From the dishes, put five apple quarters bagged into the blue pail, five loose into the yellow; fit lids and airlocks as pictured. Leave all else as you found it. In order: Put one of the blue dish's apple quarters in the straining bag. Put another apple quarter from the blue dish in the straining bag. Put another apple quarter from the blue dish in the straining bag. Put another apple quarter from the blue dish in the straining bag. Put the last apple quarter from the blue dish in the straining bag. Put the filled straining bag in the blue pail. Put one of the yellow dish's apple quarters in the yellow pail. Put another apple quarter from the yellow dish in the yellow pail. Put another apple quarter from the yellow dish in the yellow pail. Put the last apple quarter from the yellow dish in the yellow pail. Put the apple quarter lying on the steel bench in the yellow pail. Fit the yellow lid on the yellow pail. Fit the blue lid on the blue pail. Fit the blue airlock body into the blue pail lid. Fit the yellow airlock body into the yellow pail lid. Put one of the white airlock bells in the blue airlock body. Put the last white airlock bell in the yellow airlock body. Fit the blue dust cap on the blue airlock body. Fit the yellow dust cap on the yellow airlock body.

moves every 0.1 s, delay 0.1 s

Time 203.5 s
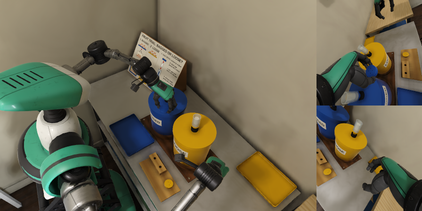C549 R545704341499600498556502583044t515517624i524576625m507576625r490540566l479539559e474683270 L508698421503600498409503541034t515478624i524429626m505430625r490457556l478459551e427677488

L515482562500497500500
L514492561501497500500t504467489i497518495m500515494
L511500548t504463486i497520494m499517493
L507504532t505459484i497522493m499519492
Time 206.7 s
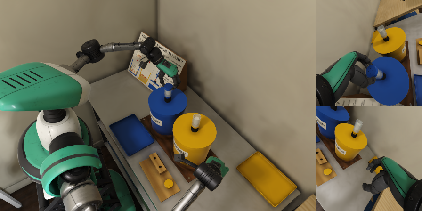C549 R545704341499600498556502583044t515517624i524576625m507576625r490540566l479539559e474684270 L513699453503600500407503536035t515479624i524429625m506430625r490456556l478459551e417680495

L500507500t504462486i497520494m500517493
L500508500t504459484i497522493m500518493
L501509500
L501509500
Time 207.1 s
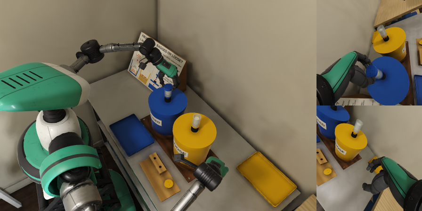C549 R545704341499600498556502583044t515517624i524576625m507576625r490540566l479539559e474683270 L513700453504600500407504536034t514479624i523429625m506430625r490456556l478459551e416681495

L501509500
L501510500
hold
hold
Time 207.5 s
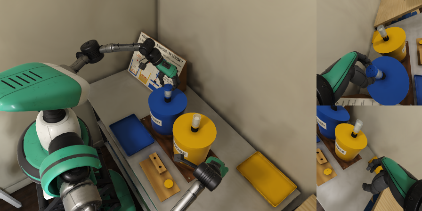C549 R545704341499600498556502583044t515517624i524576625m507576625r490540566l479539559e474684270 L513700453504600500407504536034t514479624i523429625m506430625r490456556l478459551e416681495

L501503500t502478494i499511497m500509497
L501504500t501500500i500501500m500501500
L501504500t500501500i500499500m500499500
L500501500t500501500i500498500m500498500
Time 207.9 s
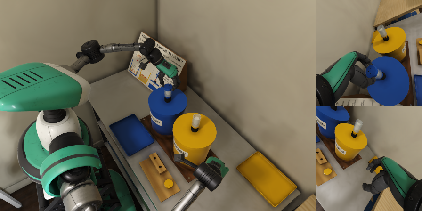C549 R545704341499600498556502583044t515517624i524576625m507576625r490540566l479539559e474684270 L513700453504600500407504536037t514482624i524429625m506430625r490456556l478459551e417681495

L500498500i500497500m500497500
L499495499t500501500i500497500m500497500
L498491494t500507500i500492500m500492500r500502504l500500502
L496491486500501500500t501508500m500492500r500501504l500501503
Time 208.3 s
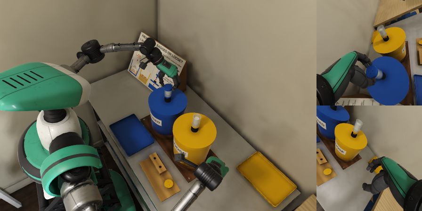C549 R545704341499600498556502583044t515517624i524576625m507576625r490540566l479539559e474684270 L513699452503600500407503536042t514483624i524426625m506427625r490456556l478459551e417681495

L492507472t501505500r500501504l501502506
L488527459500501500500t501500500r500503504
L487539452500501501500r500503504l500500503
L486540451500502501500r500501504l500500502e508511496
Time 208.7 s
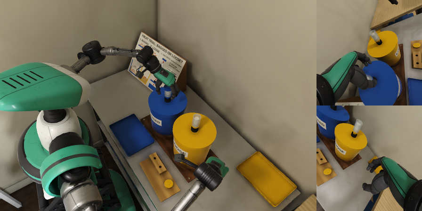C549 R545704341499600498556502583044t515517624i524576625m507576625r490540566l479539559e474684270 L509705439503600500407503537054t515489624i524420625m506419625r490459561l479461557e418681494

L486540451r500499503l500500502e510511494
L486540451r500500502e514513491
L486540451499502500500r500500502e517515488
L487540451l500501501e519516486
